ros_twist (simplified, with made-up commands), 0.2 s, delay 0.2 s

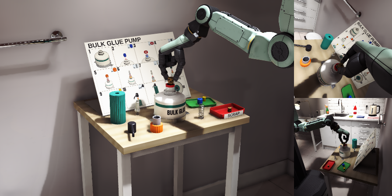R 549 110 165, 3 2 -100, 86 51 3, 7, tips 19 37 149, 21 72 150, 8 53 76, -14 51 68. Camera -647 963 607, 80 -50 -34, -53 -85 -1

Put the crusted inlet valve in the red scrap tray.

twist: {linear: {x: -0.088, y: -0.174, z: -0.029}, angular: {x: -0.03, y: 0.02, z: 0.08}}
gripper: {position: 0.000}
thumb: {thumb_x: 0.000, thumb_y: 0.000, thumb_z: 0.000}
index: {index_x: 0.000, index_y: 0.000, index_z: 0.000}
middle: {middle_x: 0.000, middle_y: 0.000, middle_z: 0.000}
ring: {ring_x: 0.000, ring_y: 0.000, ring_z: 0.000}
